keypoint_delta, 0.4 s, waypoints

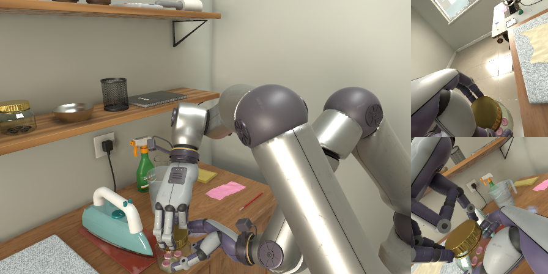R -67 460 539, -92 37 -15, -17 0 99, 71, tips 16 6 137, 26 93 138, 5 94 138, -11 28 70. L -73 408 535, 1 100 1, 17 -1 98, 60, tips 17 -12 137, 26 -88 138, 5 -88 138, -11 -28 71. Camera 603, 0 33 94, 100 0 0

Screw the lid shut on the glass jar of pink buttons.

R501499500497499515501499486t504534495i499483499m500483497r500500499 L499500501537501460463501536t501467493i499517497m500517495r500500500
